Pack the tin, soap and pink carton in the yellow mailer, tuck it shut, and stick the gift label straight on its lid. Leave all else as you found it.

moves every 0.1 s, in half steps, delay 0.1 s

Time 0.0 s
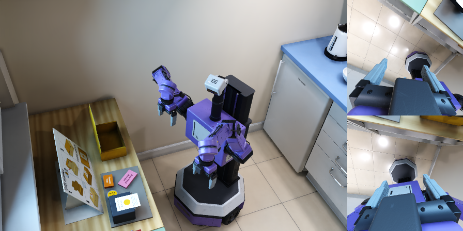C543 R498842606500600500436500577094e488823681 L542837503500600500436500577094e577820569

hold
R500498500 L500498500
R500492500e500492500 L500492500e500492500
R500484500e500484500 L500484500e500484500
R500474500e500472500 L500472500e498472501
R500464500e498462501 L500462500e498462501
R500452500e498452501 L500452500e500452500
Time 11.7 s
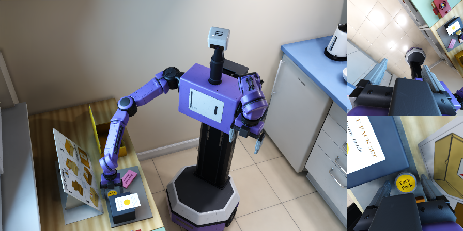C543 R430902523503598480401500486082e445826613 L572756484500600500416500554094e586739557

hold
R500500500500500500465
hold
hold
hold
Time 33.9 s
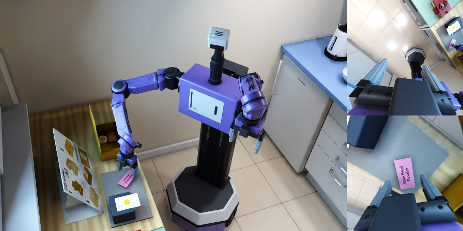C543 R447893551496600491412500547080e434819636 L572756484500600500416500554094e586739557

R501556502
R503536501
R501522502
hold
hold
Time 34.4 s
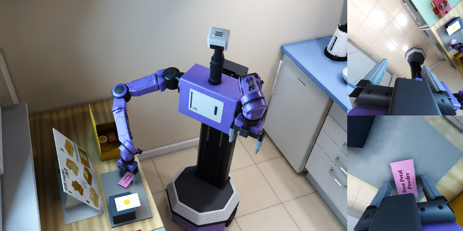C543 R447902551496599491412500547080e435822635 L572756484500600500416500554094e586740557

hold
R500500500500500500465
hold
hold
hold
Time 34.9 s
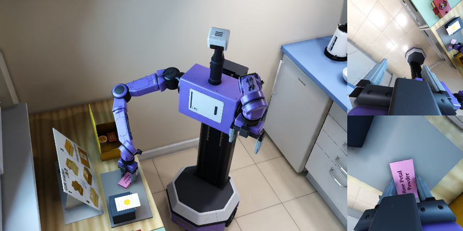C543 R447903551496599491412500547053e435822635 L572756484500600500416500554094e586740557

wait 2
R500454500500508500500
R499410503500516500500e491466511
R492376513500526500500e486452526
R483372533502532499500
R466394564502538499500
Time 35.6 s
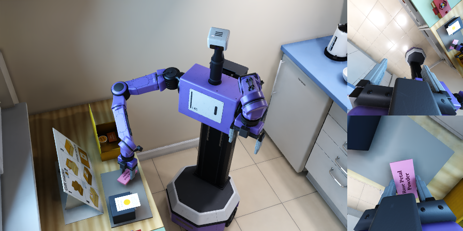C543 R446890552495599491416501555053e433816638 L572756484500600500416500554094e586739557

R450424591502542499500
R438456613502544499500
R432478625502544499500
R429492631502544499500
R427500632502542499500
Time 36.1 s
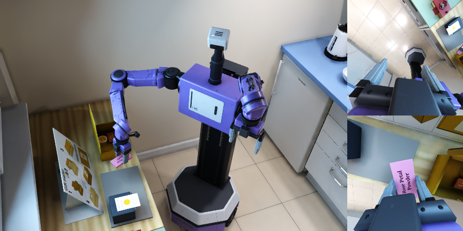C543 R437878568493599492432501574053e432810654 L572756484500600500416500554094e586739557

R427508632503542501500
R426514631503540501500
R423518630501538502500
R428520622500536500500
R447516590500526500500
